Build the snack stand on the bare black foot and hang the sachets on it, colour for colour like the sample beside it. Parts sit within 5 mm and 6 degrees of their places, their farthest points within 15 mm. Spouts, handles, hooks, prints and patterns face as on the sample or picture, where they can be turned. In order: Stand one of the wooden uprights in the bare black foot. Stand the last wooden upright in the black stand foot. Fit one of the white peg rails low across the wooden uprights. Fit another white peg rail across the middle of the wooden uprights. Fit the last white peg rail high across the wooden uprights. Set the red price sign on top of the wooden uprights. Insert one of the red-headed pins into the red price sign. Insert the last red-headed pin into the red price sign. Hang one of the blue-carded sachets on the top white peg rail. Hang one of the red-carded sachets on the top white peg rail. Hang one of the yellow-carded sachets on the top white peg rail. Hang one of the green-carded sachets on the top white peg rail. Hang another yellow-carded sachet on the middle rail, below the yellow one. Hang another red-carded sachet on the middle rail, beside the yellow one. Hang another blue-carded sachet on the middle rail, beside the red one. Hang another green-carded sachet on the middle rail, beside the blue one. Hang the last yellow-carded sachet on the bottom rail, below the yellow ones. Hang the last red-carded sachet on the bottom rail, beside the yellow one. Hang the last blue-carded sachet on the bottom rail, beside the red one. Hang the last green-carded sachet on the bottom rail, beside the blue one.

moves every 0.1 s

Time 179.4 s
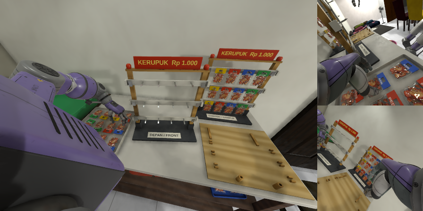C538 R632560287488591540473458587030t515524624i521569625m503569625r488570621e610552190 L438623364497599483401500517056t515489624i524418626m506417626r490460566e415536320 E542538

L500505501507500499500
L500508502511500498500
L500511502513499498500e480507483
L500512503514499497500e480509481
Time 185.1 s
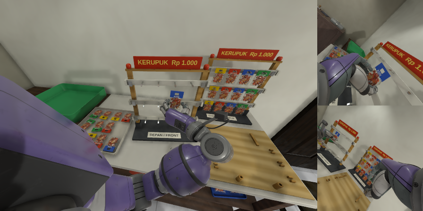C538 R632560287488591540473458587030t515524624i521569625m503569625r488570621e610552190 L518567341506513599600502494046t515484624i524422625m506422625r490459560e482608274 E542538

L499486517502492495500e517490518
L499496510
hold
hold
hold
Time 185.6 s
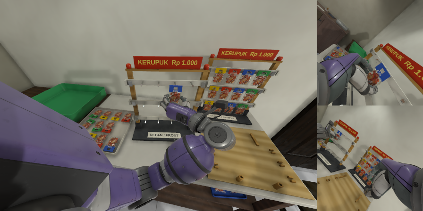C538 R632560287488591540473458587030t515524624i521569625m503569625r488570621e610552190 L517565345502513599600500498046t515484624i524422625m506422625r490459560e487606279 E542538

L502500507500498500500
L503499513500496500500
L503499515
L502500513
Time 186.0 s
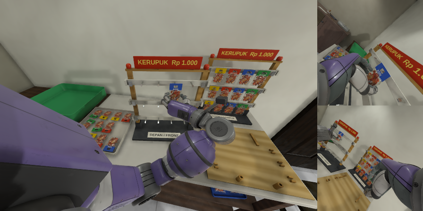C538 R632560287488591540473458587030t515524624i521569625m503569625r488570621e610552190 L518565349499513599600500501046t515484624i524422625m506422625r490459560e489604281 E542538

L500500512
L500500512
L500502511
L500504508
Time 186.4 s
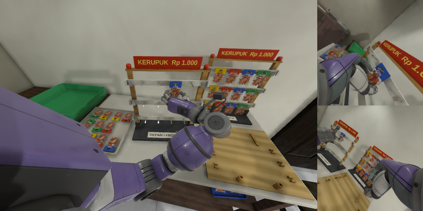C538 R632560287488591540473458587030t515524624i521569625m503569625r488570621e610552190 L518565354499513599600500501046t515484624i524422625m506422625r490459560e489603283 E542538

L500503504
hold
hold
L499500500
L499501500t500497500i500501500m500501500
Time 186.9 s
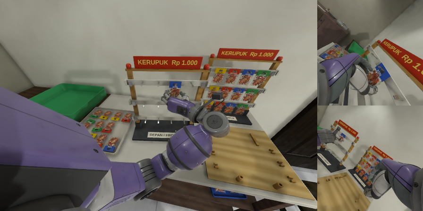C538 R632560287488591540473458587030t515524624i521569625m503569625r488570621e610552190 L518566355499513599600500501046t515484624i524422625m506422625r490459560e489603283 E542538

L499501500t500499500
Lt500501500i500499500m500499500
Lt500501500i500498500m500499500
Lt500502500i500497500m500498500
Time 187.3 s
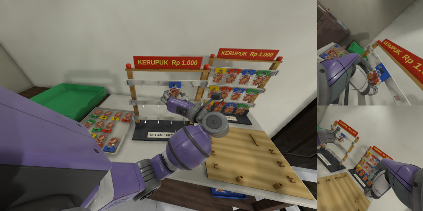C538 R632560287488591540473458587030t515524624i521569625m503569625r488570621e610552190 L518566355499513599600500501049t515485624i524421625m506421625r490459560e489603283 E542538

Lt500503500i500497500m500497500
Lt500503500i500497500m500497500
Lr500500501
Lr500501503
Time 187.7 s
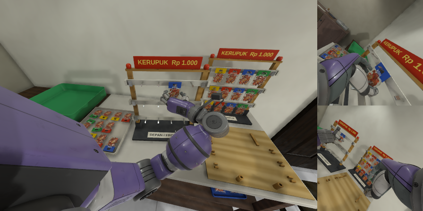C538 R632560287488591540473458587030t515524624i521569625m503569625r488570621e610552190 L518566355499513599600500501055t515488624i524418625m506418625r490459561e489603283 E542538

Lt500501500r500501504
L500500498r500501504
L499499489r500500503
L498499478500500501500
